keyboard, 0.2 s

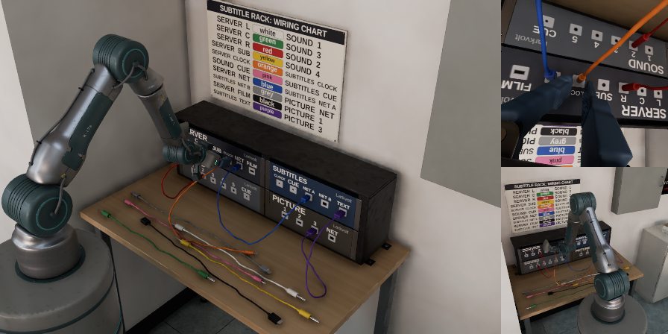R -107 982 1670, 44 53 72, -80 -14 59, 21. Base. Camera 1170, 0 52 85, 100 1 0

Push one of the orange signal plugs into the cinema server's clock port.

> d2 f8 w3 k1 j1
